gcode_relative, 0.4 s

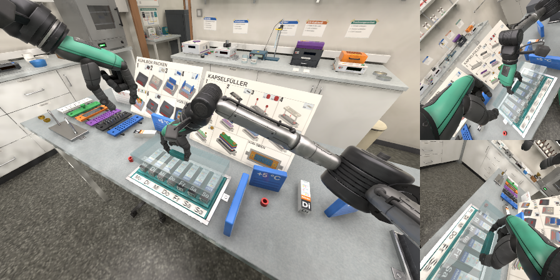R 450 125 997, -2 -1 -100, 44 90 -2, 36, tips 15 13 124, 15 82 125, 6 45 63, -10 42 56, -22 42 51. L 447 233 1173, 0 -1 -100, -65 76 0, 18, tips 15 -24 125, 15 -70 126, 6 -43 74, -10 -40 66, -21 -39 60. Base. Head 3 36. Camera 127 5 1341, 75 4 -66, 5 -100 0

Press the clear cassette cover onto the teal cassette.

T1 G91 G1 X0.7 Y3.8 Z-20.7 A-0.2 B-0.2 C0.0 S20.3
T2 G91 G1 X0.0 Y0.0 Z0.0 A0.0 B0.0 C0.0 S17.1
